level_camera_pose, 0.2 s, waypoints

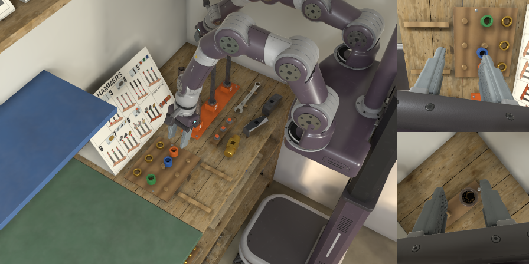R 27 1241 1493, -24 85 47, 88 -1 47, 46. L -59 1195 912, -18 96 -19, -74 0 67, 46. Base. Camera 1452, 1 79 62, 100 -1 0
R507810623476585547588499547046 L485799478482596481426500567046 B500500500

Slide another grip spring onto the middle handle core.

R507813624475584548588500547046
